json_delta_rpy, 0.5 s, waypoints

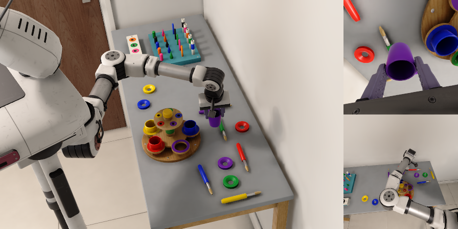R 769 31 120, 14 22 -97, -86 50 -1, 49. Base. Camera -9 -1046 1334, 36 65 -67, 83 -55 -10

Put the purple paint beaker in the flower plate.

{"arm": {"position": {"x": -144.3, "y": -14.4, "z": -9.2}, "rotation": {"roll": 0.1, "pitch": 0.8, "yaw": 21.3}, "grip": 0.36}, "base": {"forward": -0.1, "left": 0.1, "turn_left": 0.0}}
